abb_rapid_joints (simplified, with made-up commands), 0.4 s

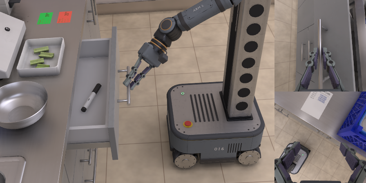R joints 5 14 111 26 -91 158, 516 -224 248, 38 21 -90, 50 -87 1, 106. L joints -24 20 84 -48 -30 -25, 397 449 43, 65 49 -58, 67 0 75, 12. Torso joints 872. Camera 351 1515 922, 2 -76 -65, -100 2 -6
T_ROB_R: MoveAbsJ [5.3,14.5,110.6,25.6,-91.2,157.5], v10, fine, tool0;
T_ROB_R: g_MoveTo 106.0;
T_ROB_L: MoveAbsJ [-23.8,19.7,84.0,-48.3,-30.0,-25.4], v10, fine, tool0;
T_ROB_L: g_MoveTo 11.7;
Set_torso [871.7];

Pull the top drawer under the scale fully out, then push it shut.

T_ROB_R: MoveAbsJ [5.7,14.0,110.3,25.2,-91.5,157.3], v10, fine, tool0;
T_ROB_L: MoveAbsJ [-2.1,15.7,66.7,-40.0,-29.5,-41.4], v300, fine, tool0;
T_ROB_L: g_MoveTo 0.3;
